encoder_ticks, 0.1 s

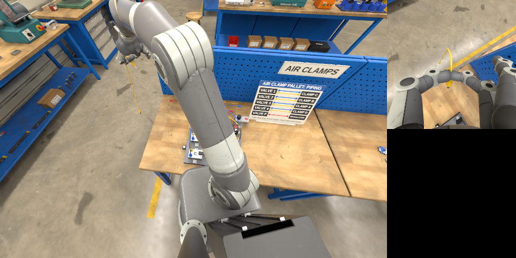R joints -31 32 -10 70 -2 55 56, 758 342 459, 46 28 -84, 60 -80 6, 0, tips 0 -12 158, 30 94 177, 0 5 161, -30 94 177. Torso joints 875. Base. Camera 7 144 889, 51 -10 -85, -19 -98 0
1698,2409,1940,2842,2023,2672,2682,0,0,-12,158,30,94,177,0,5,161,-30,94,177,875,0,0,2048

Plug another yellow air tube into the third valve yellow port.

1660,2478,1933,2772,2013,2664,2733,0,0,13,138,30,94,177,0,-33,125,-30,94,177,875,0,0,2048
